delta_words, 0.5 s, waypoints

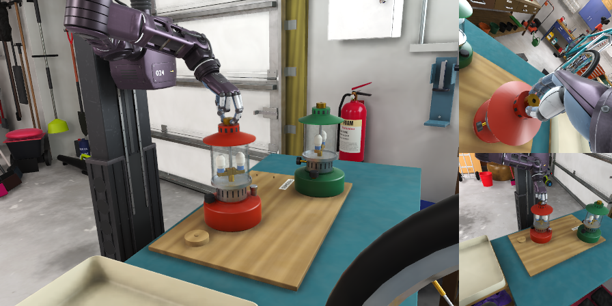R -9 171 900, 0 100 1, 78 1 -63, 20, tips 12 23 104, 21 54 105, 5 56 105, -8 34 49, -18 33 44. Base. Camera 1281, -1 28 96, 100 4 0

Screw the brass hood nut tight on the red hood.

R up 1 tipnear 1 cw 8 close 15t503516495i498492497m500490496r499502498l500502498 B500500500
